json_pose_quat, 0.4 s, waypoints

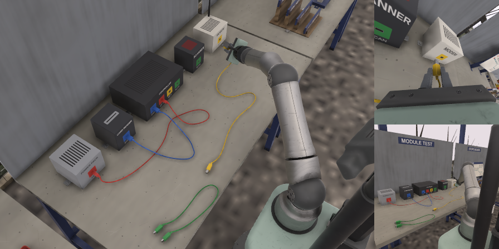R 651 -573 84, 72 -51 -47, -1 -69 73, 20. Camera 73 654 1217, 34 -51 -79, -83 -56 1
{"arm": {"position": [0.651, -0.573, 0.084], "rotation": [0.366, 0.844, 0.150, 0.362], "gripper": 0.020}}

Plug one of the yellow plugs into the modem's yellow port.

{"arm": {"position": [0.672, -0.614, 0.071], "rotation": [0.366, 0.843, 0.153, 0.364], "gripper": 0.000}}
